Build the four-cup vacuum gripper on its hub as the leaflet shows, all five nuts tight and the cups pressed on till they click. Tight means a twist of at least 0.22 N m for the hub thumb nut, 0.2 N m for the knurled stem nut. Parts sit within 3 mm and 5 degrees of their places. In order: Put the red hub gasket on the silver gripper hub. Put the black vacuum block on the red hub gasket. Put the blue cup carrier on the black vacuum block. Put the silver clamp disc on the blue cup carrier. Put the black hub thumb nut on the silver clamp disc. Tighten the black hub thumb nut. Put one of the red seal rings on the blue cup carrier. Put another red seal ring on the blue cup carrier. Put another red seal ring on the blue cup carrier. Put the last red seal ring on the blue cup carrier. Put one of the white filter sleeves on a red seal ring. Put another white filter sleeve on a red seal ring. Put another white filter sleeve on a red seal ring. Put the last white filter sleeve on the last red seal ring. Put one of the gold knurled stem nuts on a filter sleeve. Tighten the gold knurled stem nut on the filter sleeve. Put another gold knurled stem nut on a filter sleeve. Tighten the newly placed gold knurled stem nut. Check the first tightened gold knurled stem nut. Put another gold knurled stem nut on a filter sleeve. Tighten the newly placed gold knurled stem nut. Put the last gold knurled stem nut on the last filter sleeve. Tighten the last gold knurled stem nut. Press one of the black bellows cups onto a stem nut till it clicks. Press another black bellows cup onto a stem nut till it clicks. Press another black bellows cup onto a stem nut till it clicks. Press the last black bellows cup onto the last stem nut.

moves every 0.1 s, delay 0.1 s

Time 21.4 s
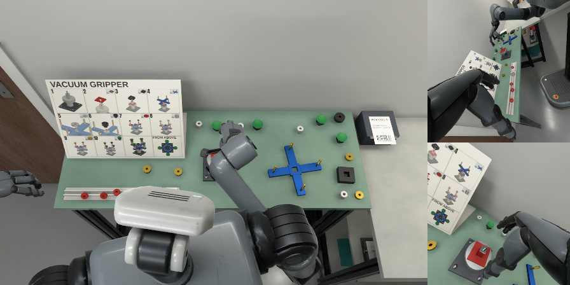C563 R510741373488599500500500600082t517496624i528595625m506595624r487540567e553740282 L371712317500600500418500443096t517513622i529394623m506393625r482393621e367684222

R555505512500483498500t500506500i500496500m500495500e492502490
R562505511500479498500t500505500i500496500m500495500e519496500
R565505509500476498500t500505500i500496500e532492504
R565505506501474498500t500502500i500498500m500498500e535489506
R564505503501473498500m500499500e535487508
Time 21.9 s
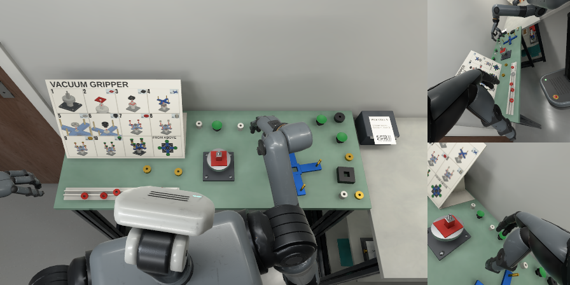C563 R543744378492600496460500592065t517506624i527587624m506589624r487540567e561738281 L372712318500600500418500443096t517513622i529394623m506393625r482393621e367684222

R563505500501472498500e534485510
R563505499502471498500e533484512
R563507497502471498500e532482514
R563509494501471499500
R562511492501471499500e537471510
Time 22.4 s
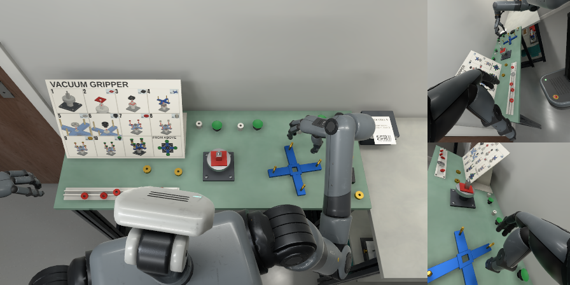C563 R578748378497600496419500558066t517505624i527588625m506588624r487540567e579729288 L371712317500600500418500443096t517513622i529394623m506393625r482393621e367684222

R560514489502473498500e541463504
R559516485502475498500e538459502
R555520480502477499500e529465503
R548524476502480499500e520472501
R535526475501485499500e513481497
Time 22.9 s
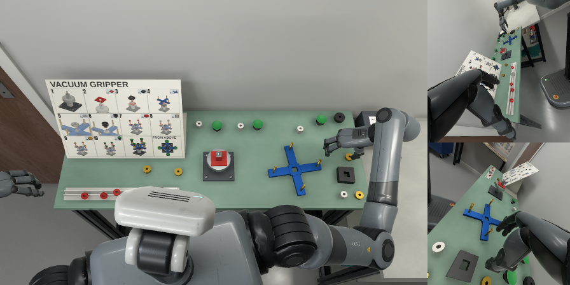C563 R608759369499600499401499517066t517505624i527588625m506588624r487540567e596710290 L371712317500600500418500443096t517513622i529394623m506393625r482393621e367684222

R520524478501490499500e506491494
R508521484500494499500
R502517492
R500512498
R500506501
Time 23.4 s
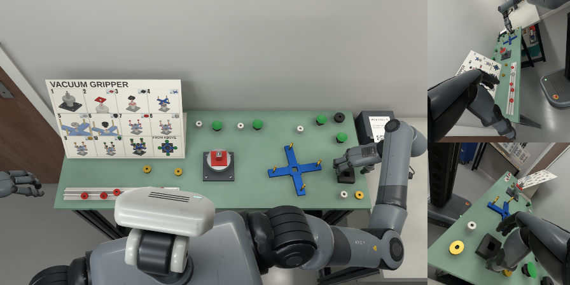C563 R614769362500600500400500506066t517505624i527588625m506588624r487540567e597709289 L371712317500600500418500443096t517513622i529394623m506393625r482393621e366685222

hold
hold
hold
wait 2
R498509499
R496517499t500503500i500497500m500497500
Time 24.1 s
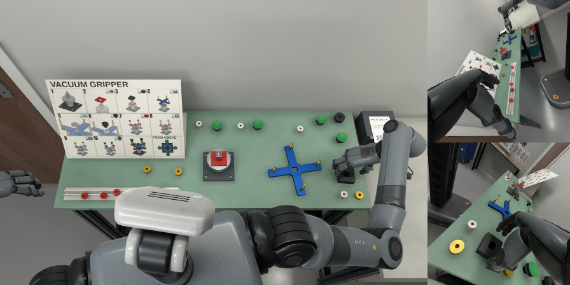C563 R614770362500600500400500507066t517505624i527588625m506588624r487540567e597709289 L371712317500600500418500443096t517513622i529394623m506393625r482393621e366685222

R497517499t500505500i499494500m500495500
R499513500m500495500
R500508500t500505500i499495500m500495500
R500502500t500504500i500495500m500495500
Rt500504500i500495500m500495500
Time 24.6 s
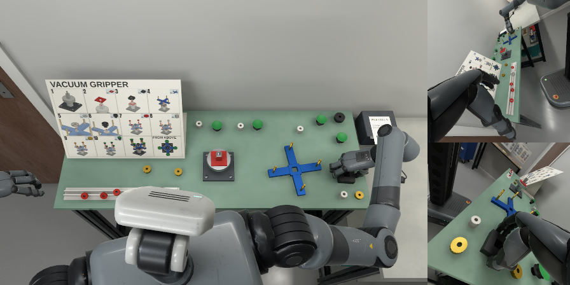C563 R613777362500600500400500507055t517511624i527581625m506582625r487540567e596711290 L371712318500600500418500443096t517513622i529394623m506393625r482393621e366685222

Rt500499500i500495500m500495500
Rt499500500i500499500m500499500
Rt500506500i500499500m500499500r500500499
Rt501513499i500497500m500498499r500500497
Rt501516499i500495500m500495499
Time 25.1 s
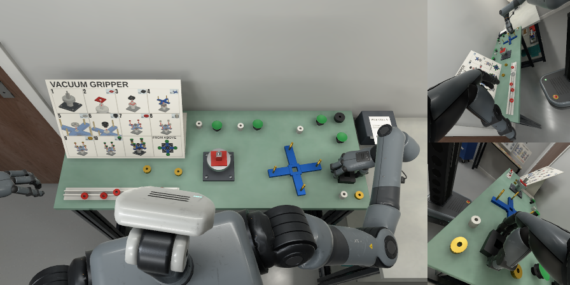C563 R613777362500600500400500507051t517511624i526579625m506579625r487540566e596711290 L371712317500600500418500443096t517513622i529394623m506393625r482393621e366685222

Rt501513498i500494499r500500497
Rt501513499i499491499m500492499r500500497
R500498500r500500497
R499488500r500500497
R496475500t501514498i499493499r500500497
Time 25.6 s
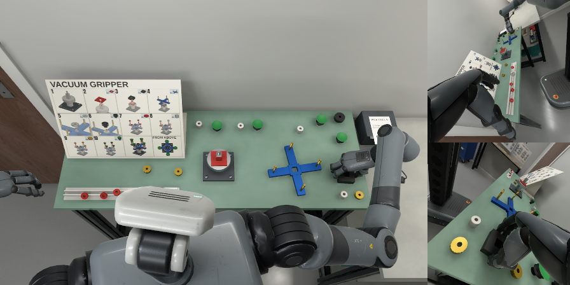C563 R613776362500600500400500507049t517513624i526578625m506578625r487540561e596711289 L371712318500600500418500443096t517513622i529394623m506393625r482393621e366685222

R484462501
R470454502t501515498r500501498
R456456504500499500500
R446463505
R440470505500499501500r500501499
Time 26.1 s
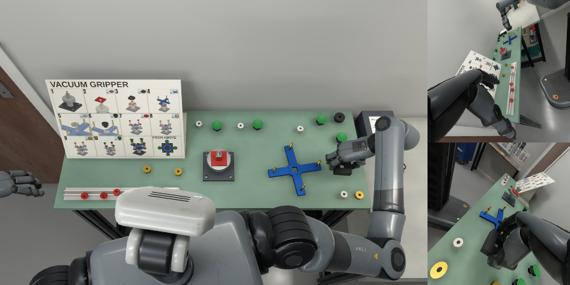C563 R598755363501600500400501506049t517513623i526578625m506578625r487541558e597709282 L371712317500600500418500443096t517513622i529394623m506393625r482393621e366684222

R437475505500498501500
R435479506 L500500500
R434482507500499501500
R433485506500498501500e499502513
R434487506
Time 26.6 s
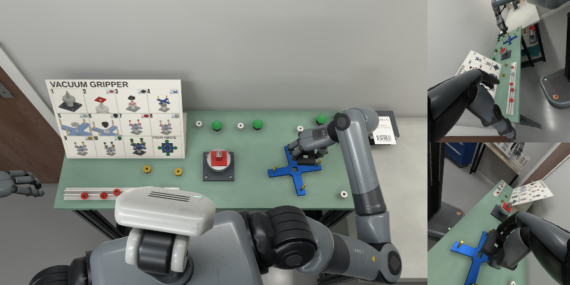C563 R563743365501600500400501503049t517513623i526578625m506578625r487542557e595711284 L371712317500600500418500443096t517513622i529394623m506393625r482393621e366684222

R434489507500499501500
R432490507500499502500
R432492507
R433494507501499501500
R436496506
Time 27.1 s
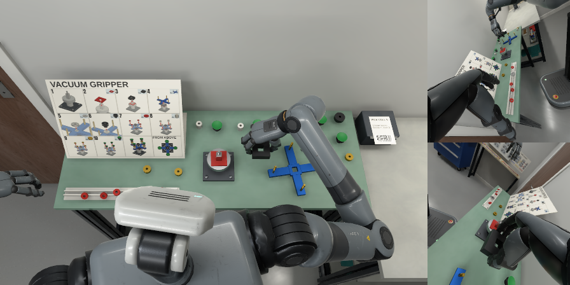C563 R527737368501600499400501501049t517513623i526578625m506578625r487542557e593713300 L371712317500600500418500443096t517513622i529394623m506393625r482393621e367684222

R441499506501499501500
R455503505
R469506504
R484510502
R496513501
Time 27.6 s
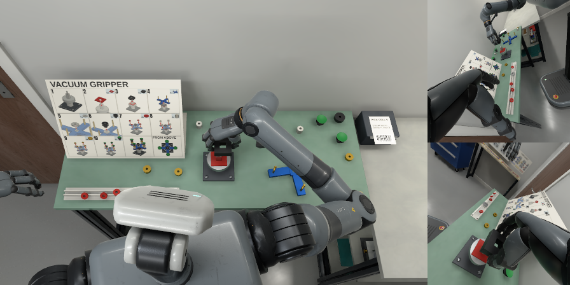C563 R503738370501600500400501499049t517513623i526578625m506578625r487542557e587715313 L371712318500600500418500443096t517513622i529394623m506393625r482393621e367684222

R500510500
hold
hold
hold
R500500500
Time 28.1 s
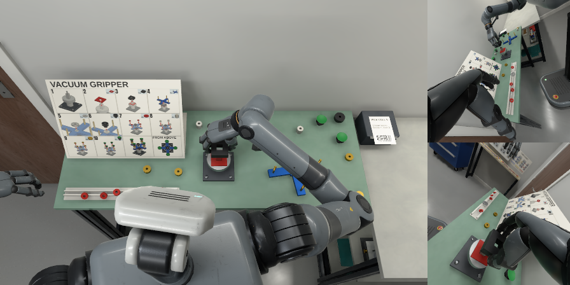C563 R503742370500600500400500499049t517513623i526578625m506578625r487542557e587716312 L371712318500600500418500443096t517513622i529394623m506393625r482393621e367684222

hold
hold
R500505500500499500500
R499511500
R499515500t502514499m500493498r500501499
R500515500e497506495
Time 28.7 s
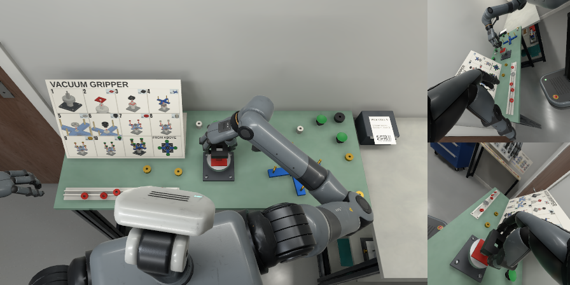C563 R502745370500600500400500498049t517513623i526578625m506578625r487542557e587717311 L371712318500600500418500443096t517513622i529394623m506393625r482393621e367684222

R501513500
R500509499
R500505500
hold
hold
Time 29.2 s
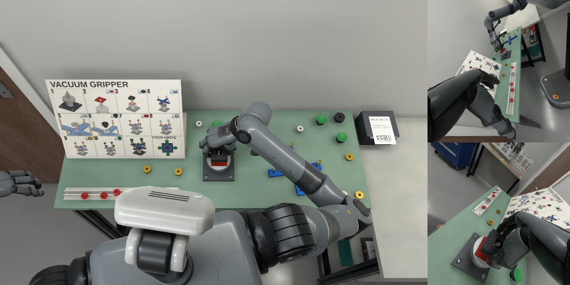C563 R502750370500600500400500498049t518512624i526578625m506578625r486543556e586718310 L371712317500600500418500443096t517513622i529394623m506393625r482393621e367684222

hold
R500508499
R500516499
R501517500
R501513500t501511499i500495500m500495499
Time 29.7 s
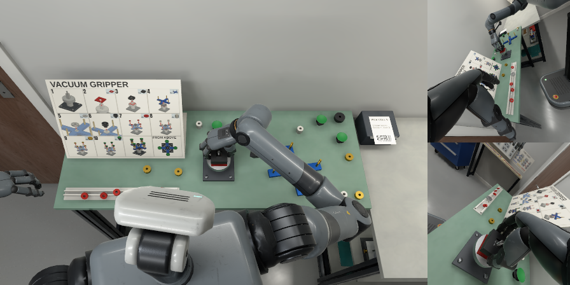C563 R502755370500600500400500498049t518512624i526578625m506578624r486543556e586719308 L371712317500600500418500443096t517513622i529394623m506393625r482393621e367684222

R500507500t500504500i500498500m500498500
Rt500499500i500501500m500501500
Rt500498500m500501500
Rt500498500i500502500m500502500
Rt500498500i500502500m500502500
Rt500496500i500505500m500505500r500499502
Rt500498500r500499505
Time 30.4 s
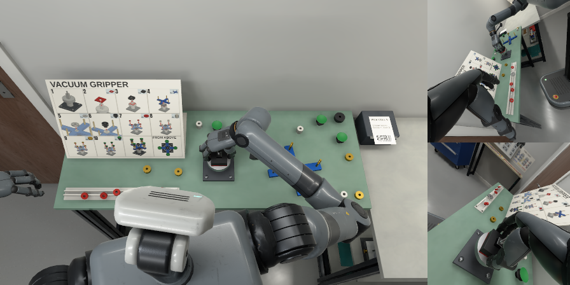C563 R502757370500600500400500499055t518510624i527581625m506581625r486543556e586719308 L371712317500600500418500443096t517513622i529394623m506393625r482393621e367684222

Rr500497507
Rt499501500r500498507
Rr500499505
Rr500500503
Rr500500502
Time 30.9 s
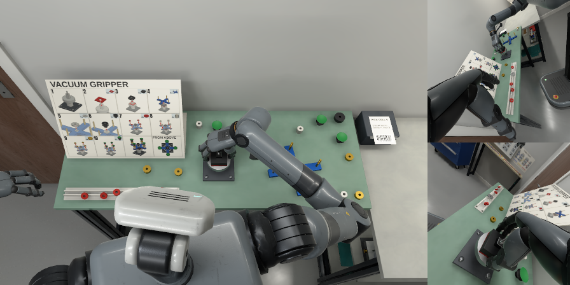C563 R502757370500600500400500499060t517509624i527585625m506585625r487540565e586719308 L371712317500600500418500443096t517513622i529394623m506393625r482393621e367684222

hold
hold
R500488500
R500474500
R500464500
R500462499
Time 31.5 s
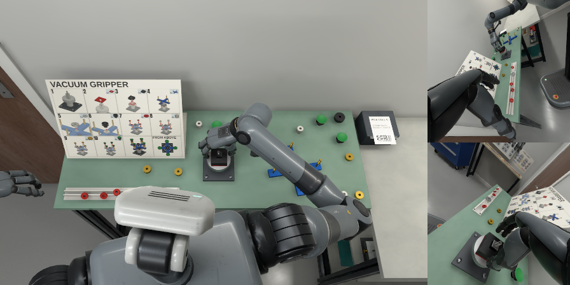C563 R502748370500600501400500499060t517509624i527585625m506585625r487540567e587717310 L371712317500600500418500443096t517513622i529394623m506393625r482393621e367684222

R500475500
R500492500
hold
hold
Rt500499500i500501500m500499500
Rt500495500i500506501m500488496
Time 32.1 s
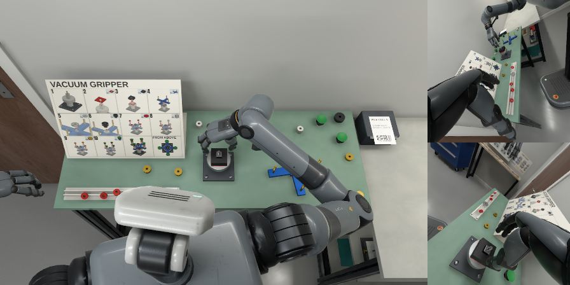C563 R502741370500600500400500498060t517509624i527585625m506585625r487540567e587716312 L371712317500600500418500443096t517513622i529394623m506393625r482393621e367684222

Rt500487500i501513501m500471482
Rt500482499i501517499m500465464
Rt500484498i501514498m500472460
Rm500487472
hold
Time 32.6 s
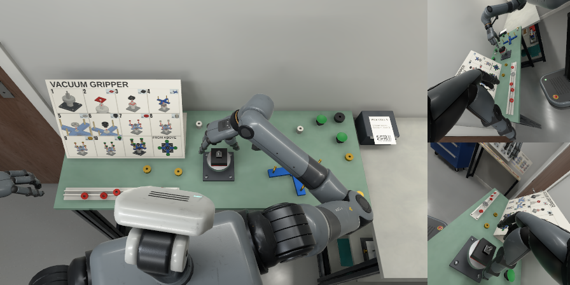C563 R502741370500600500400500498070t516489622i529605624m506545582r487540567e587716312 L371712317500600500418500443096t517513622i529394623m506393625r482393621e367684222

Rm500499494
Rm500500495
R507501500500498500500t500504501i499495501
R518502499500496500500t501510501i499489501
R534504498499491500500t501510501i499487501
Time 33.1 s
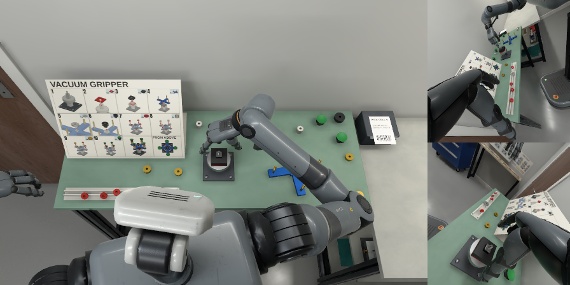C563 R506742370500600500400500496064t517492623i528600625m506544575r487540567e588715311 L371712318500600500418500443096t517513622i529394623m506393625r482393621e367684222

R550506498499485500500t500512500i499487500e512491484
R561508497500479500500t500503500i500498500e513489484
R565510497500475499500t500508501i500494501m500500499r500500499e513487489
R566513497499474499500t500505500i500496500m500500501r500501500
R566515497499474499500t500507500i500494500m500499500e513479497
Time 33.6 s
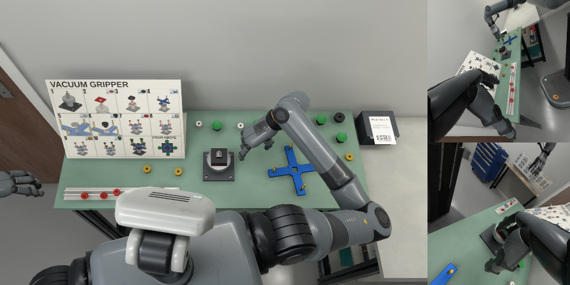C563 R537747369500600501409500459045t517505624i527587625m506544574r487540566e595709303 L371712317500600500418500443096t517513622i529394623m506393625r482393621e366685222

R565520497499478499500t500509500i500492500m500500498r500500498e515473497
R563525498499486499500t499500500i500499500m500501500r500500501e514474497
R554533497499492499500i500502500m500500501e510480497
R538538498t500496500e503494499
R522536499e498505500
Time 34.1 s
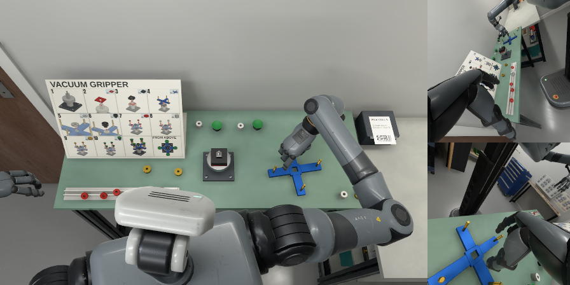C563 R567762368499600499421499438041t517507624i527585625m506544575r487541567e601699302 L371712317500600500418500443096t517513622i529394623m506393625r482393621e367684222

R508527500e496508501
R501516501
R500507500
hold
hold
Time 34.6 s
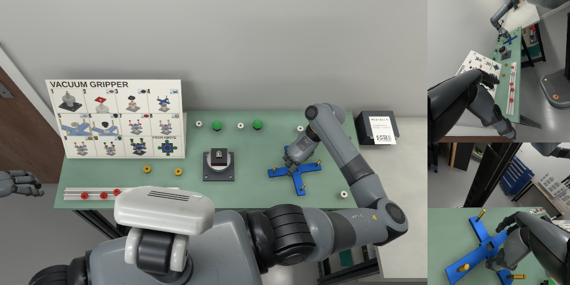C563 R569770368500600499421500438042t517506624i527586625m506544575r487541567e599702303 L371712317500600500418500443096t517513622i529394623m506393625r482393621e367684222

R500500500
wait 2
R499509500
R499517499t500502500i500498500
R499517500t500504500i500496500
R500512500
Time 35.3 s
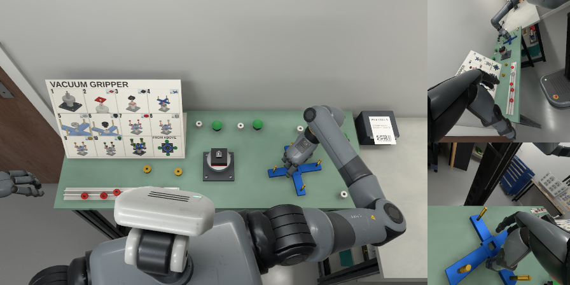C563 R569775368500600499421500438041t517507624i527585625m506544575r487541567e598704303 L371712317500600500418500443096t517513622i529394623m506393625r482393621e367684222

R500507500t500503500i500496500
Ri500495500
Rt500502500
Rt500503500i500495500
Ri499495500
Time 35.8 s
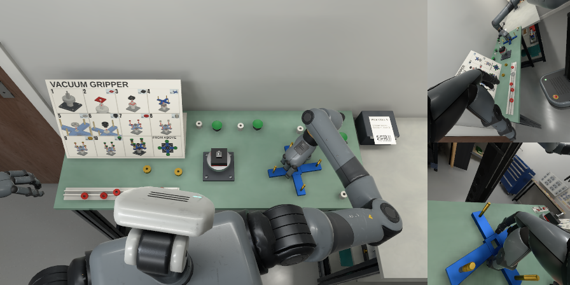C563 R568777368500600499421500438035t516511624i527580625m506544575r487541567e598705303 L371712317500600500418500443096t517513622i529394623m506393625r482393621e367684222

Rt500503500
R501501500501500500500t501504500i500495500
Rt501499500i500495500
hold
Ri500494500
hold
Ri499493499
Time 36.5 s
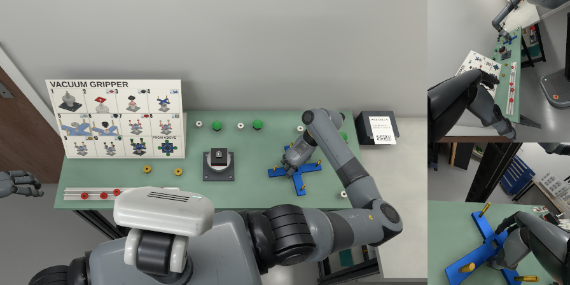C563 R568777367500600500421500438035t516509624i526578626m506544575r487541567e598705303 L371712317500600500418500443096t517513622i529394623m506393625r482393621e367684222

hold
Ri500497499
Rt500510499i499491498m500500498r500500498
Rt501518498i499483496m500500497r500500497
Rt501523497i498477495
R500498500m500500497r500500497
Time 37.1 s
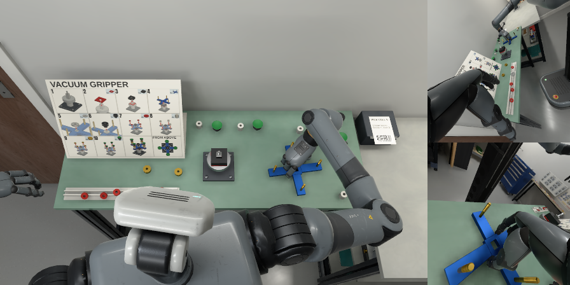C563 R569777368500600500421500438032t516511623i526576625m506544573r487541565e598705303 L371712317500600500418500443096t517513622i529394623m506393625r482393621e367684222

R500488500t502522497m500500497r500500497
R497473501500501500500t504523497i498478494m500500497r500500497
R487456501500502500500t505523497i498477494m500500497r500500497
R474445501500502500500
R460447502500503500500m500500497r500500497
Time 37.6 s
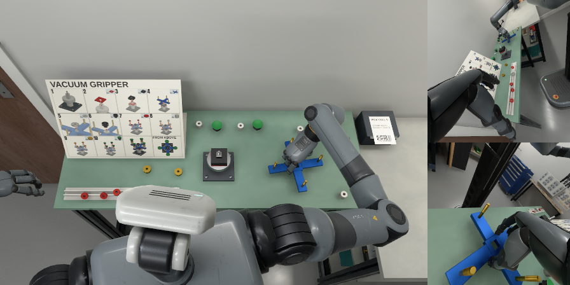C563 R565764368500600500420500440032t515511623i526575625m506544569r487541561e601699302 L372712318500600500418500443096t517513622i529394623m506393625r482393621e366684222

R449453503500504500500
R442462504500504500500m500500497r500501497
R438469504500505501500
R435476504500505501500
R433480504500504501500m500501498r500501499
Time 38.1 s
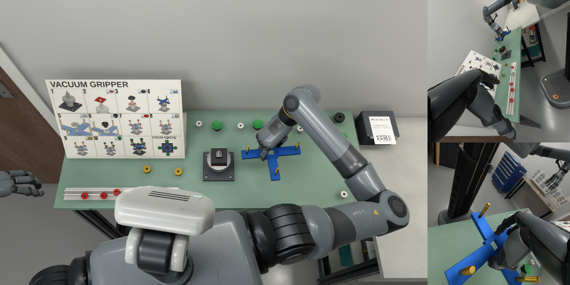C563 R536743369501600500416501446032t515511623i526575625m506544565r487542557e598700312 L371712318500600500418500443096t517513622i529394623m506393625r482393621e367684222

R434486504500504501500
R438491504500504501500
R450498503
R465504503
R482510501500501501500
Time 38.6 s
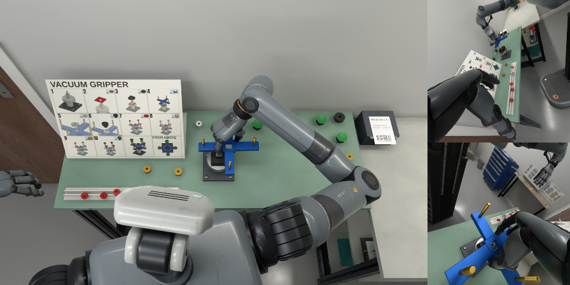C563 R505738370501600500413501450032t515511623i526575625m506545563r486542556e587706327 L371712318500600500418500443096t517513622i529394623m506393625r482393621e367684222

R494513500
R500509500
R501504500
R500500500t505524497
hold
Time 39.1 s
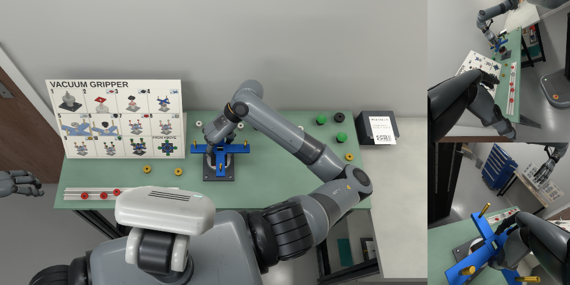C563 R502743371500600500413500451032t515511623i526575625m506545563r486542556e586707327 L371712318500600500418500443096t517513622i529394623m506393625r482393621e367684222

hold
R500499500
hold
hold
R499504499500499500500
R497510498500498500500
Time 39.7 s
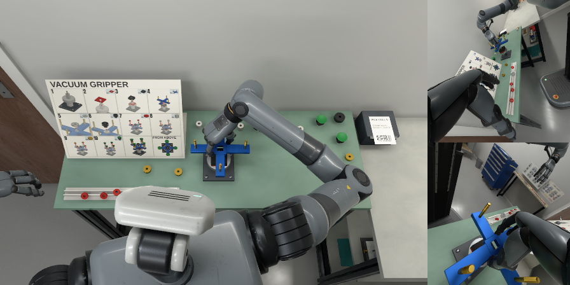C563 R502744371500600500413500451032t516511624i526575625m506545563r486542556e586708327 L371712318500600500418500443096t517513622i529394623m506393625r482393621e367684222

R498514499500498500500
R500514500
R501512500
R500508499
R500504499
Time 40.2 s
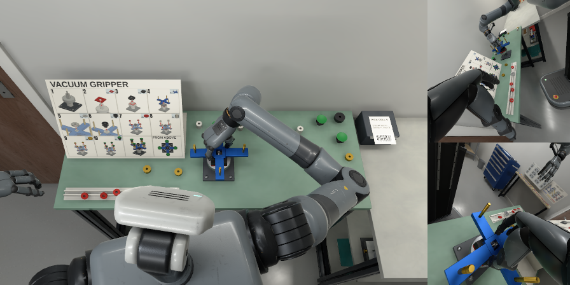C563 R501751370500600500414500449032t516511624i526575625m506545563r486542556e585710326 L371712318500600500418500443096t517513622i529394623m506393625r482393621e367684222

hold
hold
hold
R500502500501498500500
R500505500t503518498i498483496
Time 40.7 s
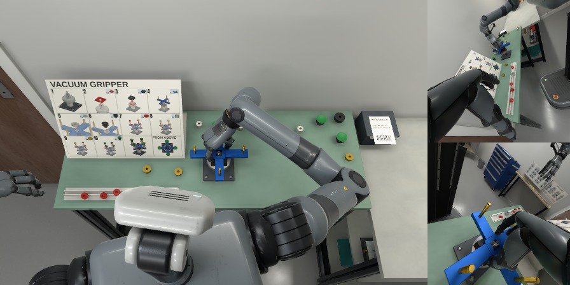C563 R501752370500600500414500448032t516511624i526575625m506545563r486542556e584710326 L371712318500600500418500443096t517513622i529394623m506393625r482393621e367684222

R500504500500499500500t501506500i499494499
Rt500499500i500501500
Rt500499500i500501500
R500500500t500498500i500501500
Rt500498500i500502500
Rt500495500i501507500m500500502r500499502
Rt501496500i501508500m500500506r500499505
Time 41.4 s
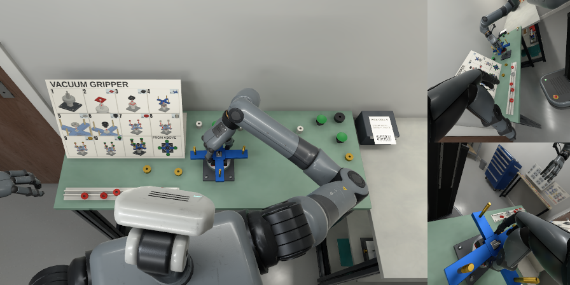C563 R501753370500600500415500448039t516507624i526579625m506545564r486542557e584710326 L371712317500600500418500443096t517513622i529394623m506393625r482393621e367684222

Rt501499500m500498507r500500506
Rt500503500i500502500m500499507r500499505
Ri500499500m500500506r500499505
Rt500503500r500499504
hold
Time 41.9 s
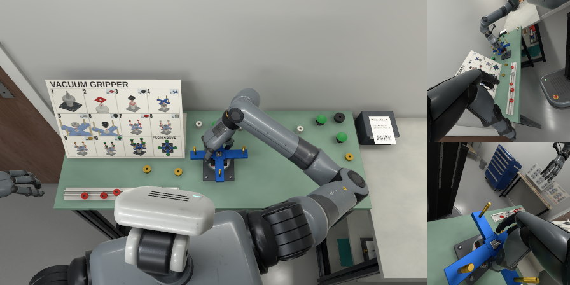C563 R501753370500600500415500448040t517508624i527584625m506544574r487540565e584710326 L371712317500600500418500443096t517513622i529394623m506393625r482393621e367684222

Rm500500501r500500502
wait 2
Lm500501500
Lm500515500r501508501
Lm500547486r503537497
Li500501500m500555466r505562472
Lm500543454r504555451
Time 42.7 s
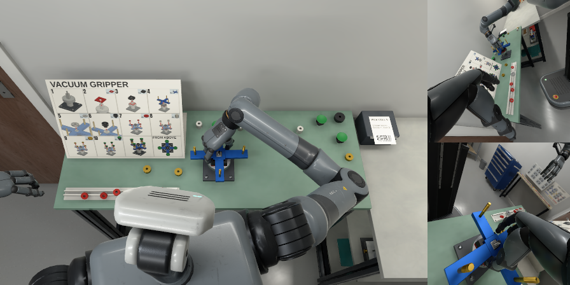C563 R501753370500600500415500448039t517508624i527584625m506544575r487540567e584710326 L371712317500600500418500443087t517513622i529394623m506425619r484417621e367684222

Lm500519464r502529454
Lr500507474
Lm500502494
Rt501501500 Lr500500495
R500494500 L504501504t500495502i499510502r500499496
